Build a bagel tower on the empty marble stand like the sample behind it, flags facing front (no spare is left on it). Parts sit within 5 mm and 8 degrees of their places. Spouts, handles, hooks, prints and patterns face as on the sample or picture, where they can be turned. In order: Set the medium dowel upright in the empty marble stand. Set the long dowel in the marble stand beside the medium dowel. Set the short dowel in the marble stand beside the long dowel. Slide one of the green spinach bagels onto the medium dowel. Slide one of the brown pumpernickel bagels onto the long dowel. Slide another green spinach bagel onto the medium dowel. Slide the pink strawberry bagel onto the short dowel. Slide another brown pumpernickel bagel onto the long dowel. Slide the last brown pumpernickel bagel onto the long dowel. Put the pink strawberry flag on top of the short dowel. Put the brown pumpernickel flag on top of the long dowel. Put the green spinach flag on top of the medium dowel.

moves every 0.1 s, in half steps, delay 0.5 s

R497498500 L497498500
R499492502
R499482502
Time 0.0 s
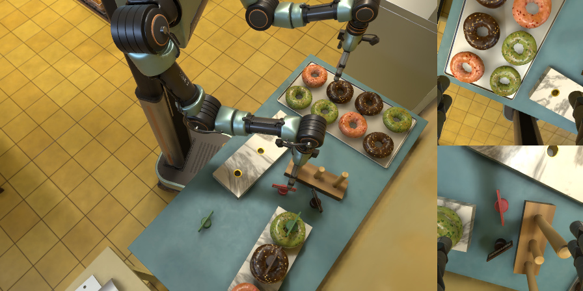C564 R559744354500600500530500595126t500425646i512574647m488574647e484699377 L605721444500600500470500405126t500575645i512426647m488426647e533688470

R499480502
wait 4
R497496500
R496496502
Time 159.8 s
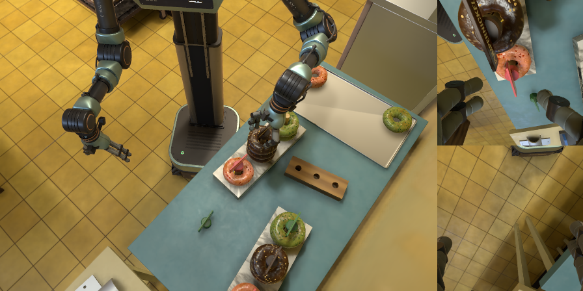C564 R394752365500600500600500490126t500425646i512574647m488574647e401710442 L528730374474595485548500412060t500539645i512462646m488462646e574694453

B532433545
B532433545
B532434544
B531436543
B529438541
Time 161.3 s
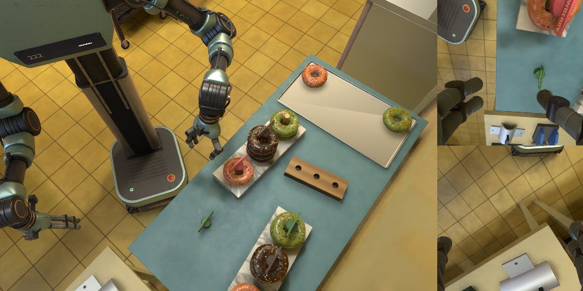C564 R363752299500600500595500531126t500425646i512574647m488574647e339710374 L482730361482596476579500439060t500539645i512462646m488462646e494694453

hold
hold
hold
L497500498t500501500
L498512489500496500500t500503500i500497500m500497500
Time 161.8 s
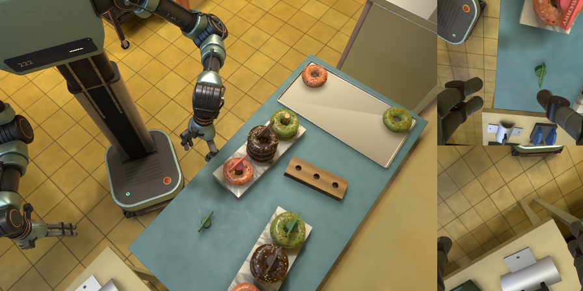C564 R363752296500600500594500533126t500425646i512574647m488574647e336710370 L480730361482595476580500441060t500539645i512462646m488462646e490694452

L502528477500490500500
L504550458497484500500
L505568442497480500500
L504580431497476500500
L504584426497474500500
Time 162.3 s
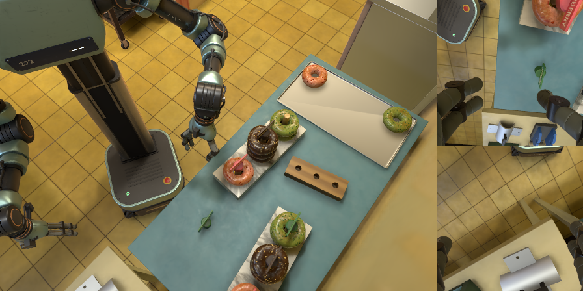C564 R362752296500600500594500533126t500425646i512574647m488574647e336710369 L480731360483595476581500441061t500540645i512462646m488462646e488695451

L506588425497472500500
L507588426498474499500
L506584428497474498500
L506580430496474499500
L507566443496478499500
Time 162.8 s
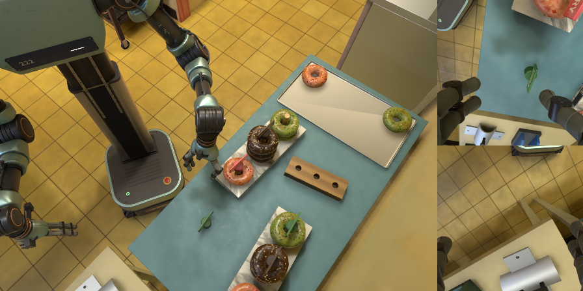C564 R363752296500600500594500533126t500425646i512574647m488574647e336710369 L482749345486595471590500457065t500541645i512459646m488460646e470709437

L506544462498486499500
L503520482498492499500
hold
hold
hold
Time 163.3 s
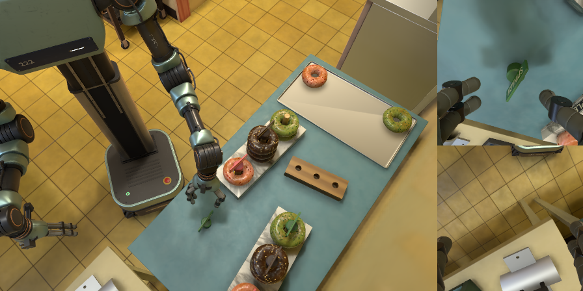C564 R362752296500600500594500533126t500425646i512574647m488574647e336710370 L484770326492594467597501477065t500541645i512459646m488460646e459711419

hold
hold
L502500501
hold
L500498503
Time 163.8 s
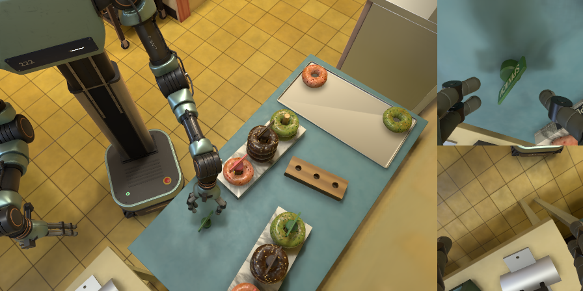C564 R362752296500600500594500533126t500425646i512574647m488574647e336710370 L484773324493594466598500481065t500541645i512459646m488460646e458710417

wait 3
L498514496t500495500i500505500m500505500
L497530490
L496548482t500495500i500505500
L495556479t500499500i500501500m500500501
L494558481t500494500i500505500m500505500
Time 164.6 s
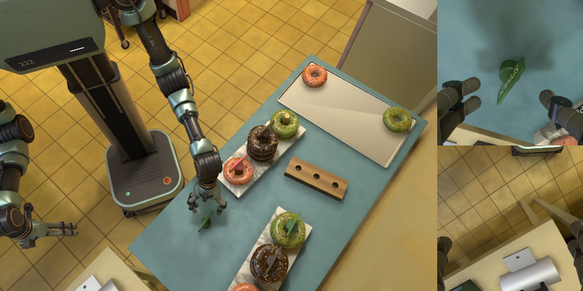C564 R362752296500600500594500533126t500425646i512574647m488574647e336710370 L485773324493594466598500481065t500541645i512459646m488460646e458710417

L495548484t500498500i500503500m500503500
L495538486t500492499i500507499m500507499
L497526490t500501500i500501500m500501500
L500512497500498500500
Lt500503501
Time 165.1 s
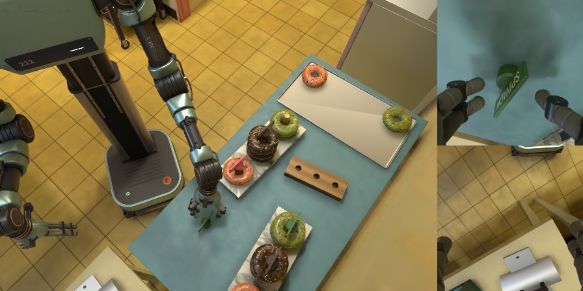C564 R362752296500600500594500533126t500425646i512574647m488574647e336710370 L484784320493594467598500481056t500537645i512464646m488463647e457708410

hold
hold
hold
L499498502
L498498503
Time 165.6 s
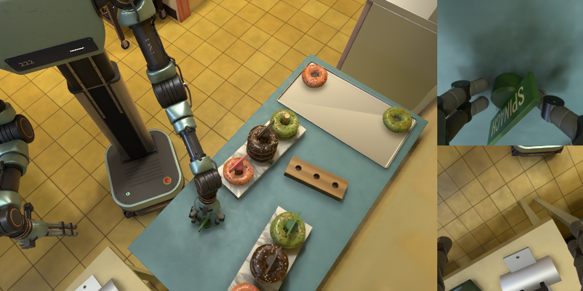C564 R362752296500600500594500533126t500425646i512574647m488574647e336710370 L484792317493594467598500481049t500534645i512468646m488468646e457706404

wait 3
Lt500496500i500504500m500504500
Lt500495500
Lt500495500i500505500m500505500
Lt500495500i500504500m500505500
Lt500495500i500504500m500504500
Lt500495500i500504500m500504500
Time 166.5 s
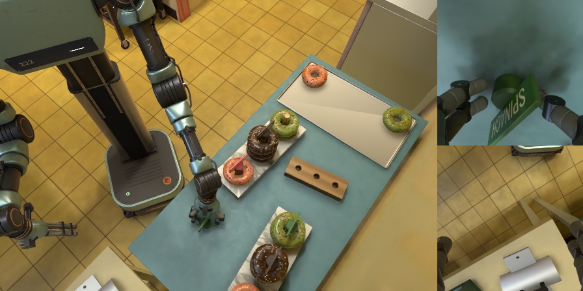C564 R362752296500600500594500533126t500425646i512574647m488574647e336710370 L484792318493594467598500481050t500534646i512468646m488468646e457706405

Lt500495500i500504500m500504500
Lt500499500i500504500m500499500
Li500501500m500499500
Lt500490496i500506498m500507498
Lt500480493i500512496m500514496
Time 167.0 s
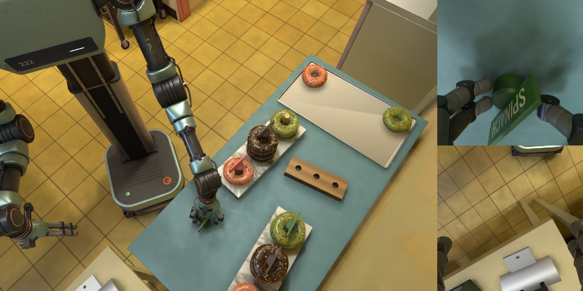C564 R362752296500600500594500533126t500425646i512574647m488574647e336710370 L484792317493594467598500481035t500527646i512474646m488474646e457706405

Li500513496m500514496
L499494502t500483494
L499478502i500513496m500515496
L500458503t500483494i500514496
L504438508498494499500
L510428517498488499500t500482494
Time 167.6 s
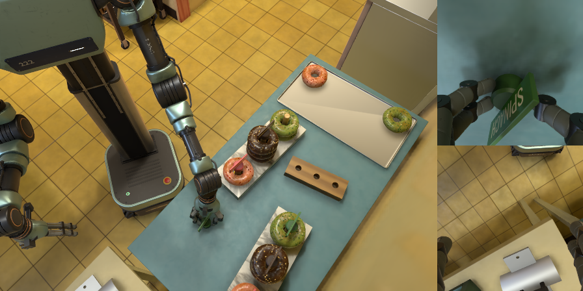C564 R362752296500600500594500533126t500425646i512574647m488574647e336710370 L484792317493594467598500481030t500523645i512477646m488475646e457706405

L520434530500476500500t500482493i500515495m500516495
L529446538500466500500t500479492i500516495m500518495
L534452545500460500500t500477491i500518494m500519494
L533454546500460500500
L534454545500460500500
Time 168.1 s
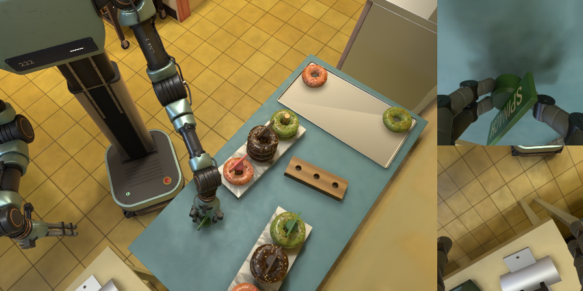C564 R362752296500600500594500533126t500425646i512574647m488574647e336710370 L484783318495594466599500484030t500523645i512477646m488475646e457709411

L532454544500460500500
L534454545500460500500
L533454546500460500500
L533454546500460500500
L534454545500460500500
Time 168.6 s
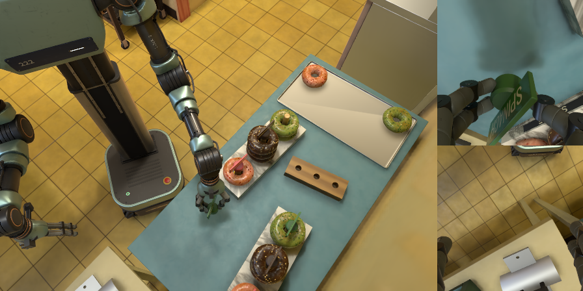C564 R363752296500600500594500533126t500425646i512574647m488574647e336710370 L492769328505594466599500515029t500522645i512477646m488476646e460711423

L535454543500460500500
L532454544502460501500
L534454545500460500500
L534458545500460500500
L536462546500460500500
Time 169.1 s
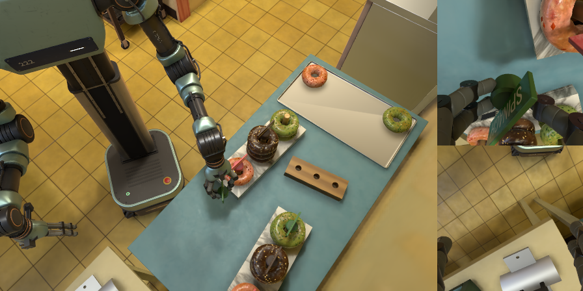C564 R362752296500600500594500533126t500425646i512574647m488574647e336710370 L501758340517594470587500549029t500522645i512477646m488476646e466710433

L534462545500460500500
L532464544500460500500
L532464544500460500500
L532466544500460500500
L534462545500460500500
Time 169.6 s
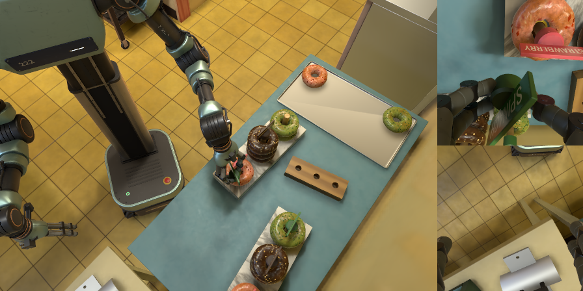C564 R363752296500600500594500533126t500425646i512574647m488574647e336710369 L511747351526594478565500576029t500522645i512477646m488476646e477705441

L534462545500460500500
L534464545500460500500
L534470545500460500500
L534476545500460500500
L534486542500460500500
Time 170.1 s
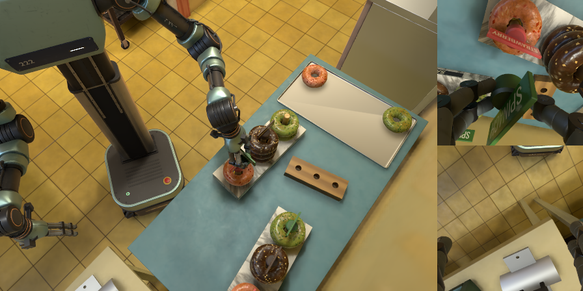C564 R363752296500600500594500533126t500425646i512574647m488574647e336710369 L520738362532594488535501594029t500522645i512477646m488476646e488696447

L535492543500460500500
L534498545502460501500
L534498545500460500500
L532498544500460500500
L534496545500460500500
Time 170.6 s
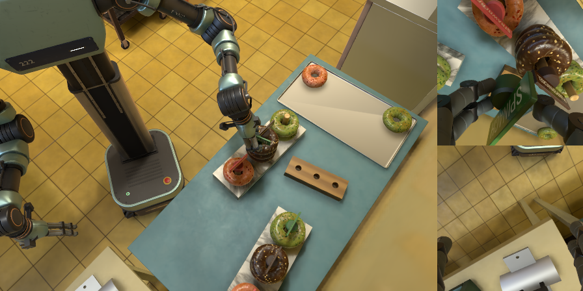C564 R363752296500600500594500533126t500425646i512574647m488574647e336710369 L529731374535594499500501600029t500522645i512477646m488476646e499684453

L533496546500460500500
L534496545500458500500
L532496544500460500500
L534498545500460500500
L536502546501460498500
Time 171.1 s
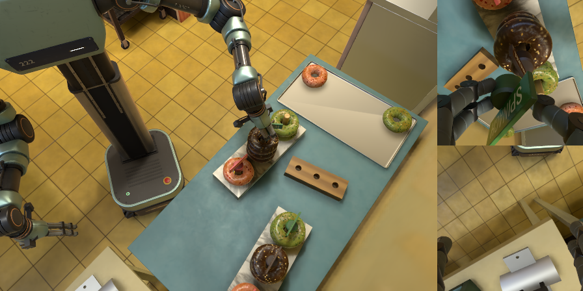C564 R363752296500600500594500533126t500425646i512574647m488574647e336710369 L539731385532594512465500594029t500522645i512477646m488476646e504674456

L534512545500460500500
L534532545500460500500
L536548546498460499500
L532560544500462500500
L530558540501464498500
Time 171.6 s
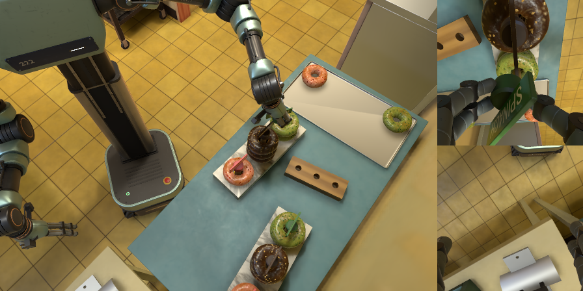C564 R363752296500600500594500533126t500425646i512574647m488574647e336710369 L549732397525594523431500572029t500522645i512477646m488476646e508665458

L524550532501472498500
L515532523500480497500
L505514514
hold
L498498503500500500500
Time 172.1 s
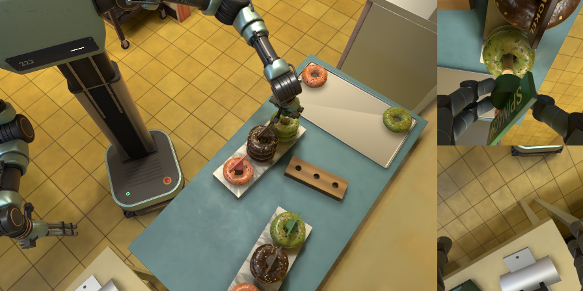C564 R363752296500600500594500533126t500425646i512574647m488574647e336710369 L557743407516594530412500547029t500522645i512477646m488476646e505673455

hold
hold
hold
hold
L494496501
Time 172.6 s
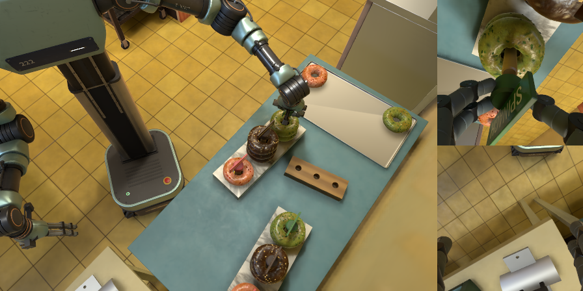C564 R363752296500600500594500533126t500425646i512574647m488574647e336710369 L560749411513594532407501536029t500522645i512477646m488476646e504676453

L494494501
hold
Lt500478491i500519493m500520493
hold
hold
L497506500494502498500
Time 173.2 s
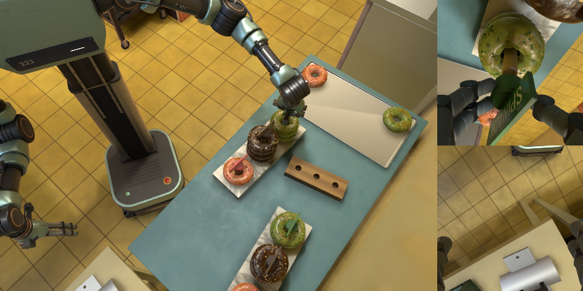C564 R363752296500600500594500533126t500425646i512574647m488574647e336710369 L560749411512594532407500536029t500522645i512477646m488476646e504676453

L496514499491504496500
L496520499491502496500
L497520500494502498500
L497522500
L497520500
hold
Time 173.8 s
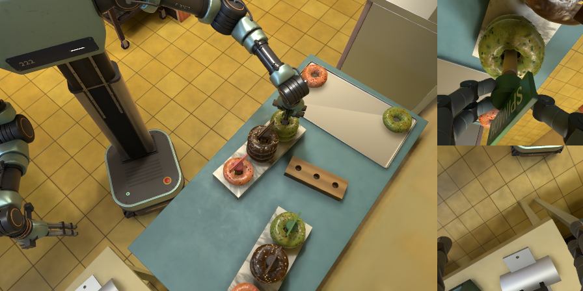C564 R363752296500600500594500533126t500425646i512574647m488574647e336710369 L560751411514595529407503537029t500522645i512477646m488476646e504675455

L497502500
hold
hold
L498508503
L498516503
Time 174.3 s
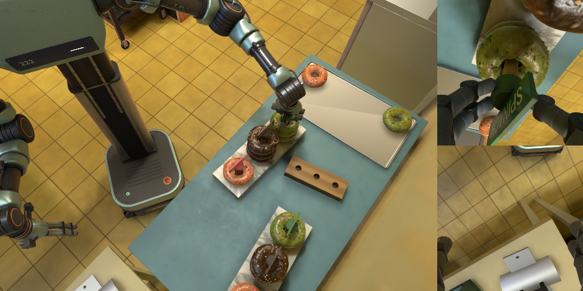C564 R363752296500600500594500533126t500425646i512574647m488574647e336710369 L560756410515595526407504538029t500522645i512477646m488476646e502678454

L498522503
L496520505
L495514504
hold
L498506503
L499502502
